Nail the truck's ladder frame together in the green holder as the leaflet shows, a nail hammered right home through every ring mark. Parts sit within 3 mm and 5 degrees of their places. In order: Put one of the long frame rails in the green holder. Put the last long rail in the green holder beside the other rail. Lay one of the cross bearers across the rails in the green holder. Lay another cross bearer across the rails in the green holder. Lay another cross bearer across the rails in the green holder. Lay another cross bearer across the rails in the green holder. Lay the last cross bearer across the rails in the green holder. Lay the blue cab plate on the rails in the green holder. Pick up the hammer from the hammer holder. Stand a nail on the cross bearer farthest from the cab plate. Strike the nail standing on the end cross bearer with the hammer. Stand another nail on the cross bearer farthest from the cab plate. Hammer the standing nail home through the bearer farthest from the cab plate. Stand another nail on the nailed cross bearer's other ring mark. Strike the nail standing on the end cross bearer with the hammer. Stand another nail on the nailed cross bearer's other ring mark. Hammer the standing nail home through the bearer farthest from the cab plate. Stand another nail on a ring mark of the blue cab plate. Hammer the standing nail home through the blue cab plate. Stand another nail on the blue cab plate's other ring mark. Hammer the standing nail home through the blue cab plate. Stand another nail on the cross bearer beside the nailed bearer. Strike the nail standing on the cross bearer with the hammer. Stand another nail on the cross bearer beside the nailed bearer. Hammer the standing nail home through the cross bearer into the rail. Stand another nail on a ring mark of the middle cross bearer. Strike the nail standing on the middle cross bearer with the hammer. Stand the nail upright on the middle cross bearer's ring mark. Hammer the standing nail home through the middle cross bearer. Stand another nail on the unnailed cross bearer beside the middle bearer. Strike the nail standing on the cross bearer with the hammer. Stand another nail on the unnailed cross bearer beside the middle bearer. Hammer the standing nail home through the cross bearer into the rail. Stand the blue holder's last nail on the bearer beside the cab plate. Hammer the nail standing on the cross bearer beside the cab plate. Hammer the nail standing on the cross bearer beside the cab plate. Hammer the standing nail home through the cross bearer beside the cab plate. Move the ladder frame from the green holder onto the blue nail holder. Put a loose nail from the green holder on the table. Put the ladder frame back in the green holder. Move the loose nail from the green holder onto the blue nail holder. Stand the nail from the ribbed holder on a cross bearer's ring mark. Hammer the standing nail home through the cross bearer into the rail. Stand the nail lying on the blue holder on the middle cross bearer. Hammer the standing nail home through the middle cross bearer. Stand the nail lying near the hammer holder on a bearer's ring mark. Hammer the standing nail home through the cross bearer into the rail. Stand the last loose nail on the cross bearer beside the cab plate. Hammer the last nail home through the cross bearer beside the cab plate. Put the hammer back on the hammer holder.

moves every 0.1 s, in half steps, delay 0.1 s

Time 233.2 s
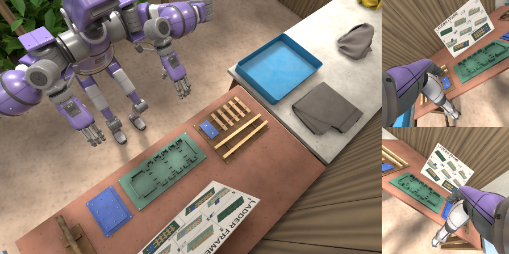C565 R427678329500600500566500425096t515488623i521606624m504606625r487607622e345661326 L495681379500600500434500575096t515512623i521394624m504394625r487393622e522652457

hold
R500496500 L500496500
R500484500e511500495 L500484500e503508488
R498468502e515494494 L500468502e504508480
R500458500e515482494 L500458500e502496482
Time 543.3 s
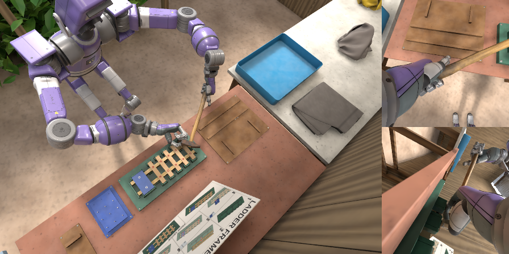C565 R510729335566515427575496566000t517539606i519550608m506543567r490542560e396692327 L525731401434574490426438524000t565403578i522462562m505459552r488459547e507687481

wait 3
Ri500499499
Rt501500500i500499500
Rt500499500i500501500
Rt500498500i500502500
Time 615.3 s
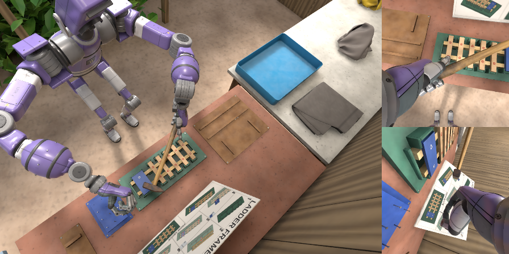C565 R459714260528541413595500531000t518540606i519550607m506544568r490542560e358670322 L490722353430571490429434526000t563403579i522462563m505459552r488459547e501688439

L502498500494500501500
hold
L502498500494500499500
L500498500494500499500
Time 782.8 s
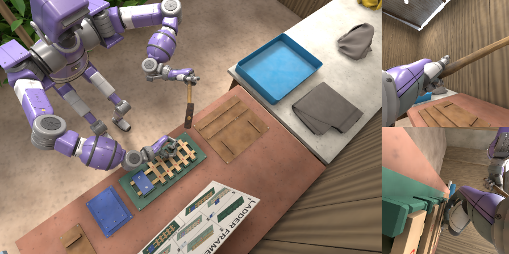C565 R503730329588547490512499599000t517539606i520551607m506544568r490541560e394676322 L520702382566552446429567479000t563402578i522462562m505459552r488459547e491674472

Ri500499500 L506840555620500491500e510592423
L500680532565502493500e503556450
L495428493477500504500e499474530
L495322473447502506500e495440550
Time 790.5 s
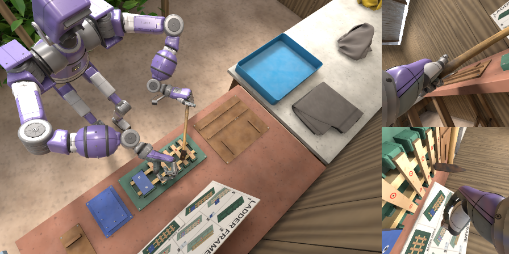C565 R495714291528541413595500531000t517539606i520551607m506544568r490541560e387676317 L520744389568568473433573512000t555394567i523461563m506461555r489464552e492685464

L497200451406498510500e492412557
Re500500500 L494206449405500508500t499501502e491420529
L494444495484500500500t499500501e497484508
L504696535571500494500t501501501e506550481
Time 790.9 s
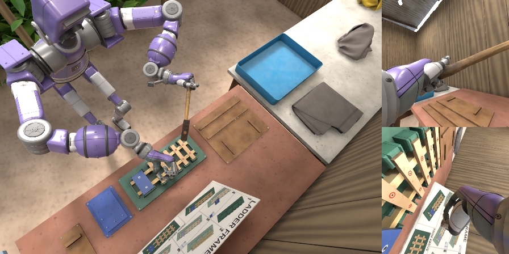C565 R495714291528541413595500531000t517539606i520551607m506544568r490541560e387676317 L519690380565545439429564471000t563402578i522463561m505459552r488459548e491672472

L510828555615500493500e510586443
L503794551604502491500e505586418
L494558513520502498500e501516488
L494328479447500508500e496444558
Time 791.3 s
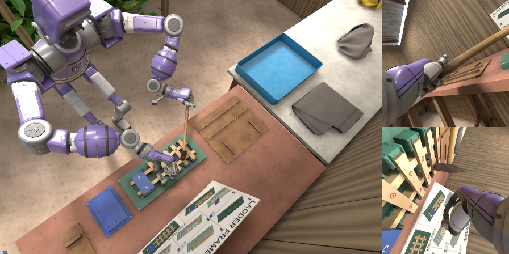C565 R495714291528541413595500531000t517539606i520551607m506544568r490541560e387676317 L520745390568568474433573513000t554393567i523461563m506461555r489465552e492685464

L497200449409500508500e491410559
L494200449403500505500t500502503e488422533
L494440495482500502500e497484510
L504690535567500495500t501502502e506548483
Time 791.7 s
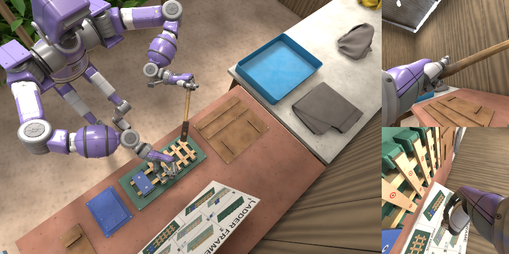C565 R495714291528541413595500531000t517539606i520551607m506544568r490541560e387676317 L519691380566545440429565471000t563402578i522463561m505459552r488459548e491672472

L508828553615500493500e511588441
L503790551604502491500e505588420
L497550512516500498500e501516488
L494328479447500508500e496442556
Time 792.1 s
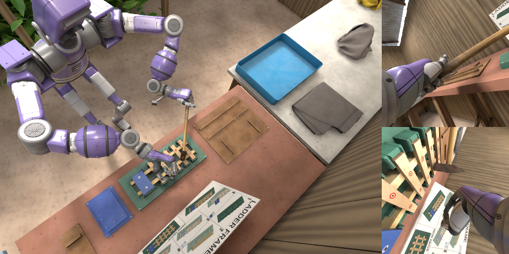C565 R495714291528541413595500531000t517539606i520551607m506544568r490541560e387676317 L520745390568568474432573513000t553393567i523461563m506461555r489465552e492686464

L497198449409500508500e491406559
L494200449403500505500t500501502e488420535
L494444495482500502500e497484508
L504690533567500493500t502502501e508546485
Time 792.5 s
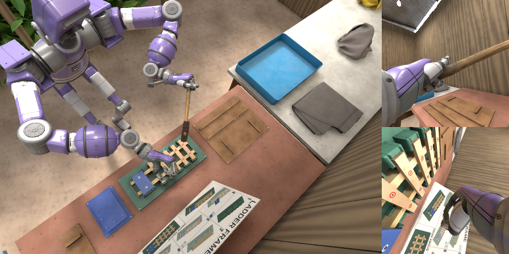C565 R495714291528541413595500531000t517539606i520551607m506544568r490541560e387676317 L519691380566545440429565471000t563402578i522463561m505459552r488459547e491672472

L508828555615500493500e510588443
L503790551604502491500e505588420
L497550512518502498500e501514490
L496330479447498508500e496446554
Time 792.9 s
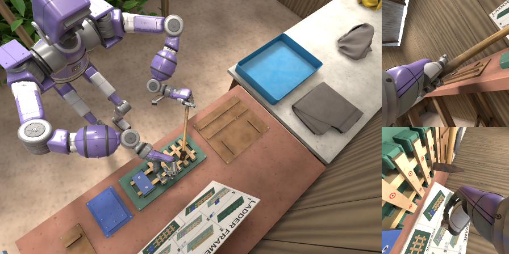C565 R495714291528541413595500531000t517539606i520551607m506544568r490541560e387676317 L520745389568568473433573513000t554393567i523461563m506461555r489465553e492685464

L499200454406498510500t507509510e491410561
Re500500500 L493202451403500505500t499501503e490420533
L495436493482500502500e497482510
L504688533567500495500t501501502e506546481
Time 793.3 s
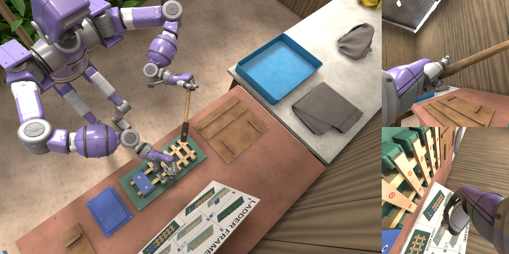C565 R495714291528541413595500531000t517539606i520551607m506544568r490541560e387676317 L519692380566545440430565472000t563403578i522463561m505459552r488459548e491672472

L508826555614500492500e510586443
L503790551604502491500e505588422
L497550512518502498500e500516486
L494328479447500508500e497440560
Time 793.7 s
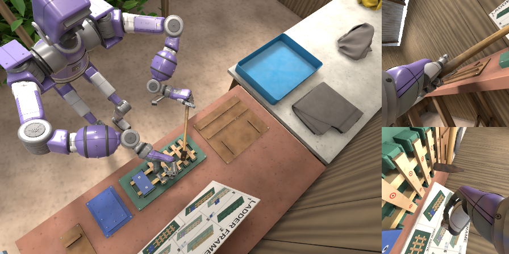C565 R495714291528541413595500531000t517539606i520551607m506544568r490541560e387676317 L520745389568568473433573513000t557394568i523460563m506461555r489465553e492685464

L499204454408498510500t504508509e493410566
L495208451405500506500e492426533
L494438495482500500500e497484510
L502688532567500495500e506542479
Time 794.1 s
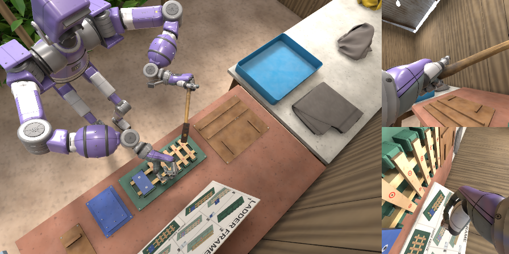C565 R495714291528541413595500531000t517539606i520551607m506544568r490541560e387675317 L520692380566546440430565472000t563402578i522463562m505459552r488459548e491672472

L508824553612500492500e511584441
Rt500501499 L504794551604502491500e505592422
L496552514518500498500e501518490
L492350483455500507500e498448554
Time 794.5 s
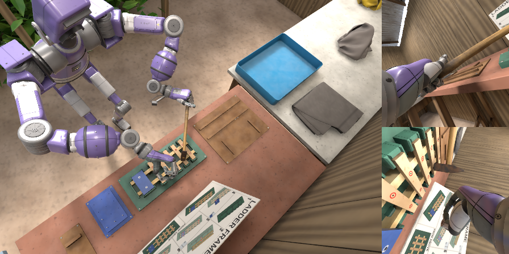C565 R495714291528541413595500531000t517539606i520551607m506544568r490541560e387676317 L521745389569568474433573513000t554393567i523461563m506461555r489465552e492686464

L496340477457502505500e497440548
L497422488482502500500t500502502
Rt501502499 Lt501502502
hold
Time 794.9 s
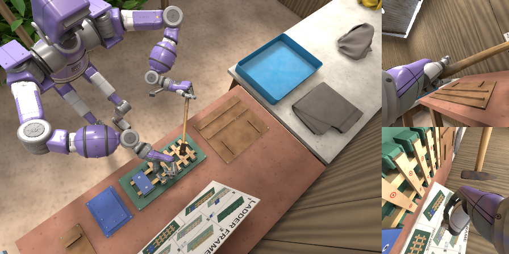C565 R495714291528541413595500531000t517539606i520551607m506544568r490541560e387676317 L520721386567562458431572496000t563403578i522463562m505459552r488459547e492678469

L500498502
L500496502496500502500
L499424488467500504500
L498294464421500507500e494454521
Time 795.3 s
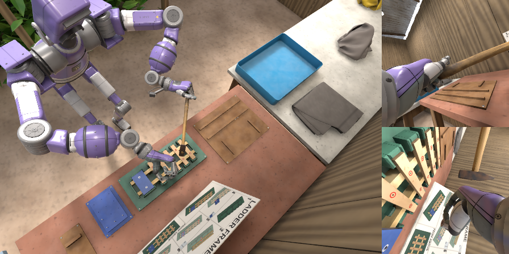C565 R495714291528541413595500531000t517539606i520551607m506544568r490541560e387676317 L520720386567562458431572495000t563403579i522463562m505459552r488459547e491677471

L497340474437500505500
L498580516524500499500e503518494
L505784545595500494500e511572459
L506836555616500491500e509598420
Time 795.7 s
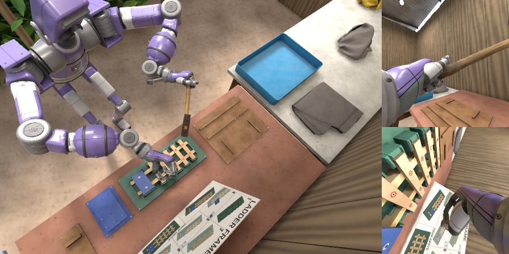C565 R495714291528541413595500531000t517539606i520551607m506544568r490541560e387676317 L520713384566558453430571489000t564403578i522463562m505459552r488459547e492679468

L498680534563500495500e502558446
L492430495477500506500e499474530
L498256468424498510500e495420566
L498176447399500507500e491408549
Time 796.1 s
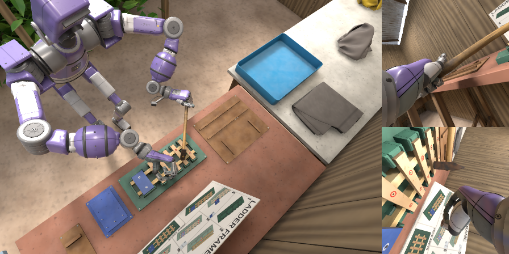C565 R495714291528541413595500531000t517539606i520551607m506544568r490541560e387676317 L520729387567564462430572498000t563402577i522463562m505459552r488459548e492679469

L493302469t498500501
L498574516526500499500t500501501e502520498
L507778545597500495500t502503503e510568463
L508840555620500491500e509596420
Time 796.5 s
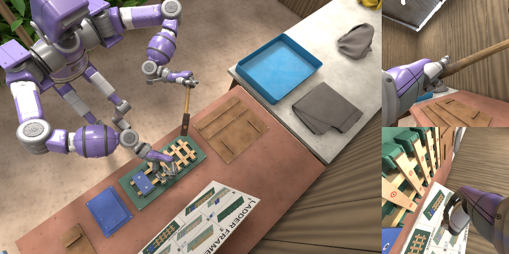C565 R495714291528541413595500531000t517539606i520551607m506544568r490541560e387676317 L520714384566558453430570488000t562402578i522463562m505459552r488459547e492679468

L499678532563502493500e502558446
L492430497479500504500e499474530
L500254468424498510500e495420568
L498176445396500509500e492406551
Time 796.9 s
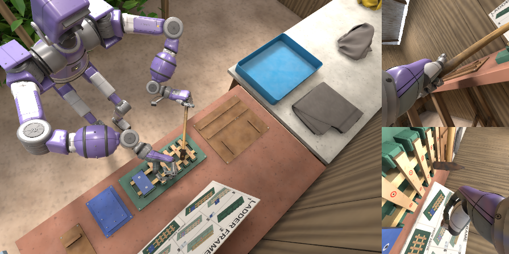C565 R495714291528541413595500531000t517539606i520551607m506544568r490541560e387676317 L520729387567564462431572498000t563402577i522463562m505459552r488459548e492679469

L493302469435502503500t498499501e491448523
L496576516528500497500t501501501e503516494
L507778547597500493500e510570463
L508840557620500491500e508600422
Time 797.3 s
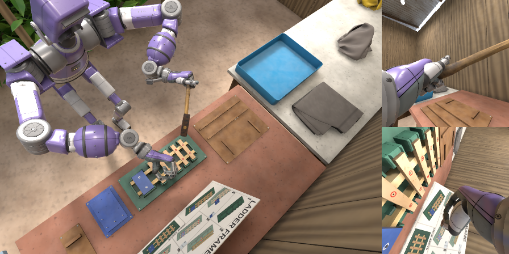C565 R495714291528541413595500531000t517539606i520551607m506544568r490541560e387676317 L520714384566558453430570488000t564403578i522463562m505459552r488459548e492679468

Ri500498499 L500678532563500495500
Rt501503499 L492432495479500504500e499476528
L498254468424498510500e495420568
Rt500502499 L498178447396500509500e491408549
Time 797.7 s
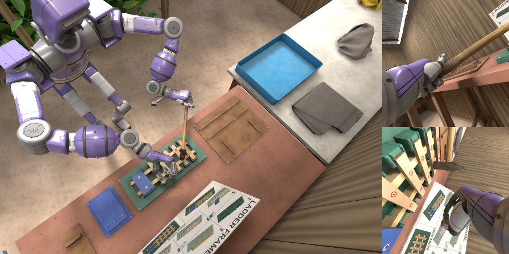C565 R495714291528541413595500531000t517539606i520551607m506544568r490541560e387676317 L520729387567564462431572499000t563402577i522463562m505459552r488459548e492679469

L493298469433500503500t497500501
L498578516528500497500t500501501e503516494
L507778545597500493500t502503503e510568461
L508834555618500491500e508598422
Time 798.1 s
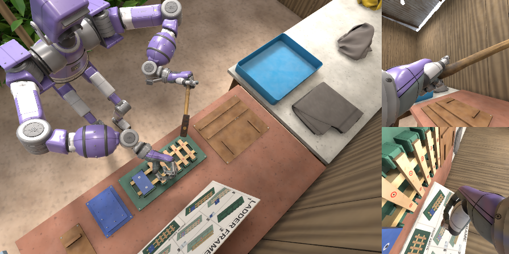C565 R495714291528541413595500531000t517539606i520551607m506544568r490541560e387676317 L520713384566558453430570488000t562403578i522463562m505459552r488459547e492678468

L498686534567502495500e502560448
L492428497477500506500e499474532
L498328484451498507500e498438558
L498378486472500501500
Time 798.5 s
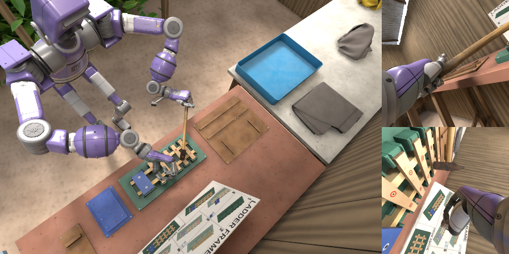C565 R495714291528541413595500531000t517539606i520551607m506544568r490541560e387676317 L520730387567564463431572500000t563402577i522463562m505459552r488459548e492680468

L497458494492502499500t500501501
L500498498500500500500t501501501
Ri500499499 L502496500
R487500494t501501500i500500499r500500501
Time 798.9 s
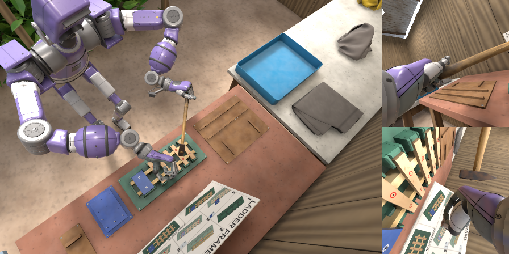C565 R496714291528541413595500531000t517539606i520551607m506544568r490541560e387676317 L520721386567562459431572496000t564403579i522463562m505459552r488459548e492678469

R461504486500502500500t500497500i499505501m500500502r500500503
R436508475500506500500t500493501i499509501m500501503r500499505
R417510467500508500500t500493501i498510501m500500502r500499505 L498498500494500501500
R406512461500508500500m500500502e416500475
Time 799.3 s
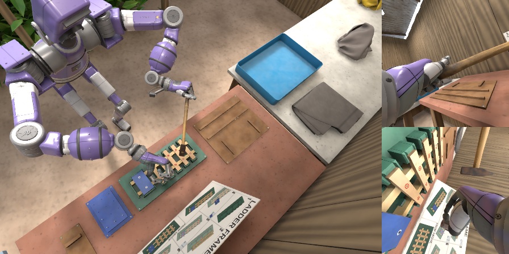C565 R486715287526541413596500529001t517535606i519557608m506545570r490540564e376677313 L520721386567562459431572496000t564404579i522463562m505459552r488459548e492678469

R402512461500508500500t500498500m500500502
R402512461500510500500i500501500 L500498500
R402512461500510500500m500500502
R402512461500510500500
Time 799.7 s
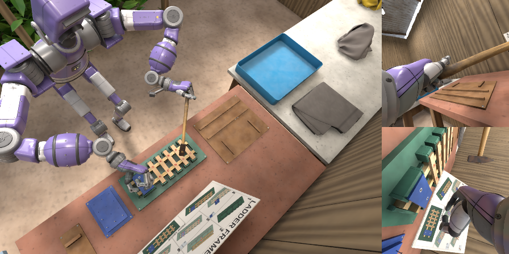C565 R464718279521541411597500523006t517532606i518562608m506545572r490540566e356678309 L520721386567561458431572495000t564403579i522463562m505459552r488459548e491678469

R403512463500508500500e415504501
R403512463500508502500m500499501
R402512461500510502500
R418526461500508500500t500501500
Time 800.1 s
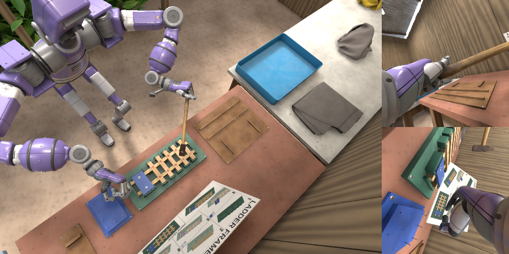C565 R443720270515541410599500517006t517532606i518562608m507544574r490540566e338680310 L520721386567561458431572495000t564403579i522463562m505459552r488459548e492678469

R438550459500506500500
R464560464
R489550475
R498536486
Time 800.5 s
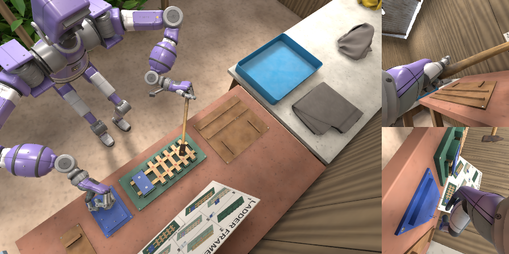C565 R431730262512541410599501513005t517533606i518562608m507543574r490540566e332685311 L520721386567561458431572495000t564403579i522463562m505459552r488459548e492678469

R501516494
hold
hold
R502500502
hold
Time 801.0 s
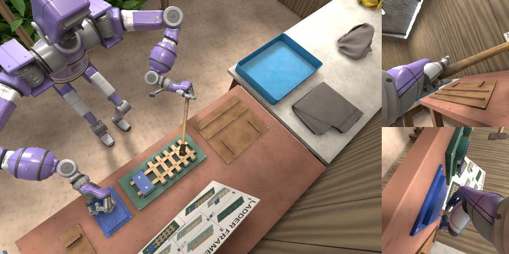C565 R431733261512541409599501513005t517533606i518562608m507543574r490540566e333685311 L520721386567561458431572495000t564403579i522463562m505459552r488459548e492678469

R501502494
R502508482
R503512474500502500500e512500497
R503512474e512500497
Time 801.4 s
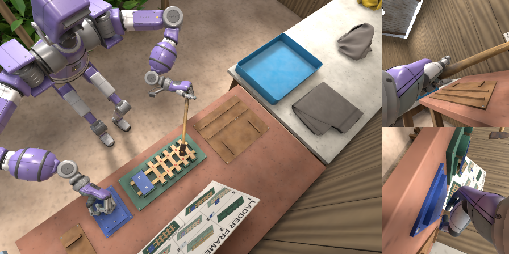C565 R432735258511541409599501513005t517533606i518562608m507543574r490540566e335686310 L520721386567561458431572495000t564403579i522463562m505459552r488459548e492678469

R502508482e512502497
R501506492e506502499
R500500498500500498500e500500500
hold
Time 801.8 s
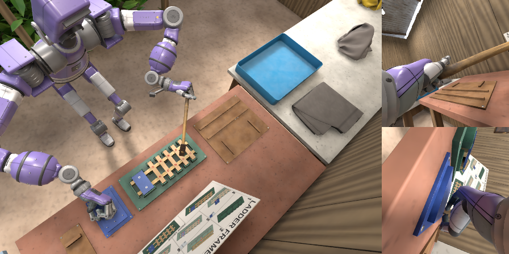C565 R433736255511541409599500512005t517533606i518562608m507543574r490540566e336686310 L520721386567561458431572495000t564403579i522463562m505459552r488459548e492678469

hold
Rt500502500i500498500
Rt500504500i500496500
hold
Ri500496500
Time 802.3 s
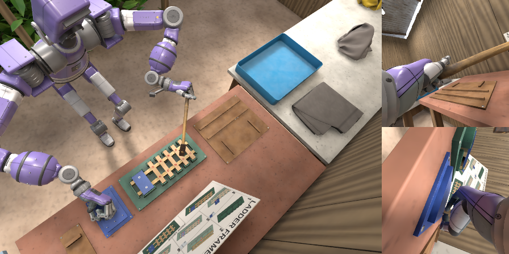C565 R433736255511541409599500512000t517536606i518559608m507543574r490540566e336686310 L520721386567561458431572495000t564403579i522463562m505459552r488459548e492678469

Ri500496500
Rt500501500i500496500
Rt500502500i500496500
Ri501496500
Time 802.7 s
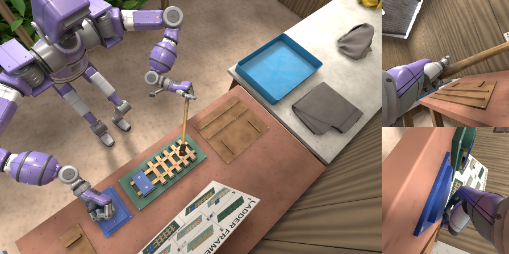C565 R432736255511541409599500512000t517538606i519555608m507543574r490540566e336686310 L520721386567561458431572495000t564403579i522463562m505459552r488459548e492678469

Rt500503500
Rt500504500
Rt500504500
Rt500501499i500498499
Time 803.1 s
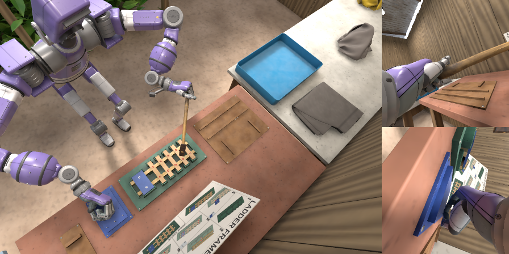C565 R432736255511541409599500512000t517541607i519553608m507543574r490540566e336686310 L520721386567561458431572495000t564403579i522463562m505459552r488459548e491678469

Rt501502497i501496497m500500497r500500497
hold
Rt501503498i501495497m500500497r500500497
Rt500502499i500497499m500500497r500500497
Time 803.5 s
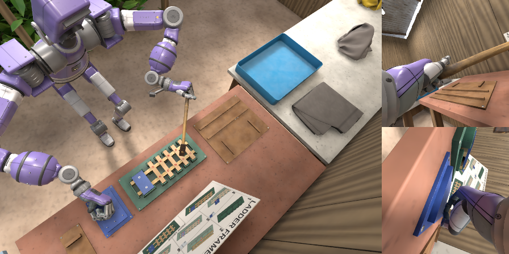C565 R433736255511541409599500512000t518540606i520552608m507543571r490540563e336686310 L520721386567561458431572495000t564403579i522463562m505459552r488459548e492678469

Rm500500497
Rr500501498
hold
hold
R500498500
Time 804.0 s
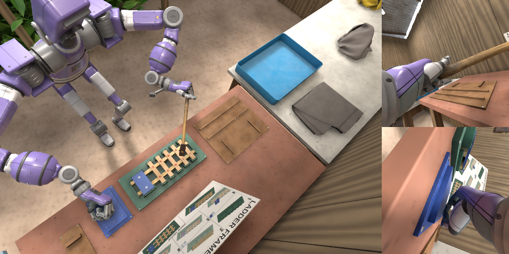C565 R433736255511541409599500512000t517540606i520551608m507543568r490541560e336686310 L520721386567561458431572495000t564403579i522463562m505459552r488459548e492678469

R500494500
R500488500
R500486500
R500488500
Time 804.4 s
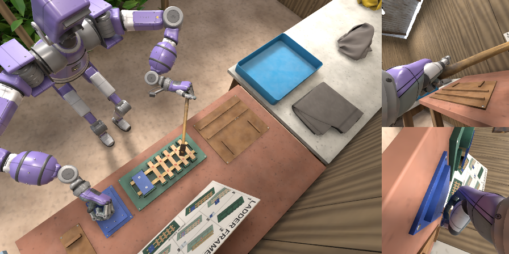C565 R433734255511541409599500512000t517540606i520551608m507543568r490541560e335685310 L520721386567561458431572495000t564403579i522463562m505459552r488459548e492678469

R500490500
R500490500
hold
hold
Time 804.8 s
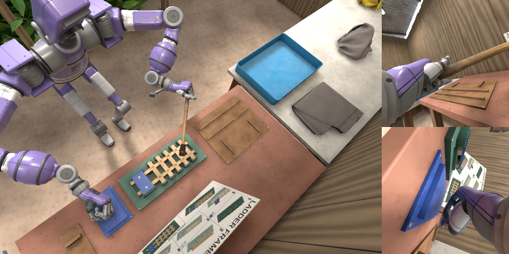C565 R433732255511541409599500512000t517540606i520551608m507543568r490541560e335684310 L520721386567561458431572495000t564403579i522463562m505459552r488459548e492678469

hold
R500480502 L500498498498504514500
R504458502 L502496496501506528500
R517450510500498500500 L505494494504508539500
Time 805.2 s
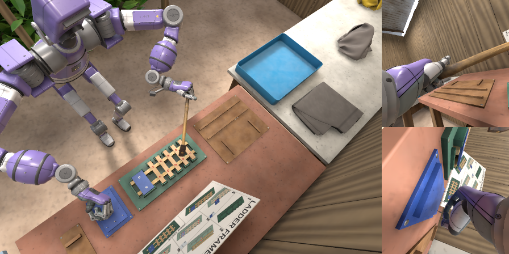C565 R433728255511541409599500512000t517540606i520551608m507543568r490541560e334683310 L520721385560568458424565498000t564403579i522463562m505459552r488459548e491677472

R534454518500496500500 L505494492507510547500e493466531
R559466531500494500500 L505494490508512551500
R578478541500492500500e561484491 L503494490508514551500
R586486546500492500500e567484493 L503494490508514551500
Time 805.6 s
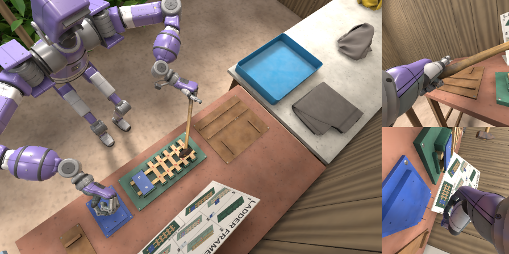C565 R445721262515541410599500517000t517540606i520551608m507543568r490541560e343679309 L520722383528588462407534509000t564403579i522463562m505459552r488459547e489670478

R586486546500492500500e573488496 L505494490506512551500
R588486546500490500500e572488500 L505494489506512551500
R586488546500490500500 L505500490508512551500
R589484548500490500500 L505496489508512551500
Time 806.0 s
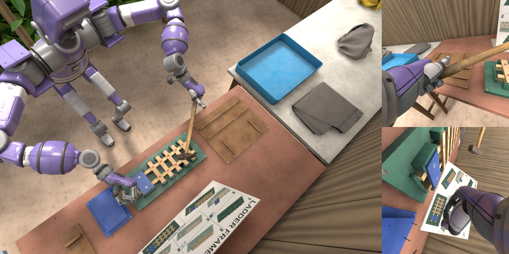C565 R464717272521541411597500523000t517540606i520551608m507543568r490541560e359676309 L520721381490595469402496519000t564403579i522462562m505459552r488459547e489665476

R586490546500492500500 L505500489506512551500
R586486544498492500500 L505500489506512551500
R576488541500492500500e568488518 L505502489506512551500
R559488533500494500500 L503502488507512549500
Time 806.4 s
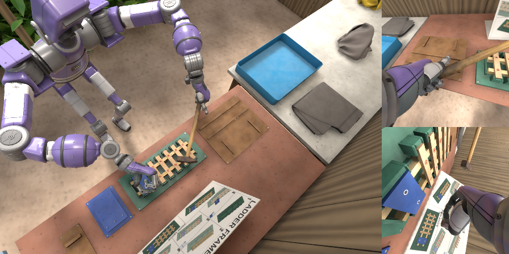C565 R482715281526541413596500529000t517540606i520551608m507543568r490541560e374675312 L520722379454586479412459525000t564403579i522462563m505459552r488459547e490666466

R540492522500496498500 L503500488505510543500
R521496510 L501500490502508532500
R506498505500498500500 L501500494501506524500
L502500498499502512500
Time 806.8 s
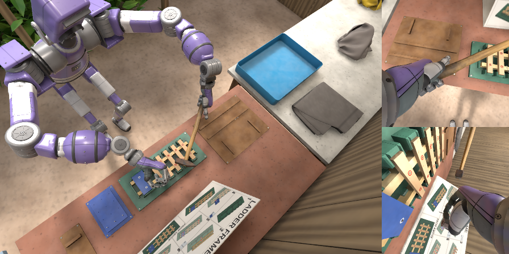C565 R488714284528541413595500531000t517540606i520551608m507543568r490541560e379675314 L519722378432572487428437527000t564403578i522462563m505459552r488459547e491670453

R498500500
hold
hold
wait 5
R506504523494492495500 L514508498498500500500
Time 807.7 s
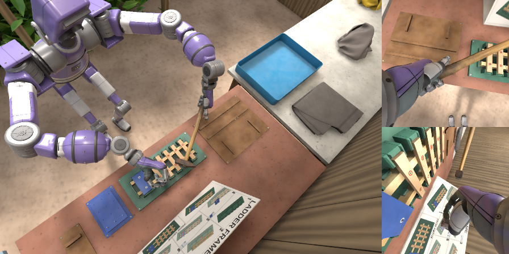C565 R488714284528541413595500531000t517540606i520551608m507543568r490541560e379675314 L519722378431571488428436527000t564403578i522462563m505459552r488459547e491670452

R511510545489484493500 L525516495498500498500
R517516566483478488500 L519514496498498498500
R522516579481474486500
R521516581479472486500e500542500
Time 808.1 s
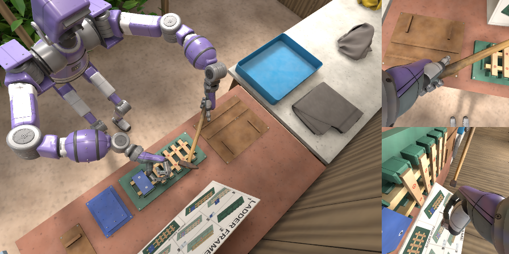C565 R491716295541531414590497543000t517540606i520551608m507543568r490541560e378682313 L523724377432572488427436525000t564403578i522462563m506459552r488459547e491672448

R522518575479474486500e510544505 L500498500
R530526560485480488500i500497498e519544510
R536532538491488493500t501503499i500496498m500501499r500501499
R532534518496494498500i500497498m500501498
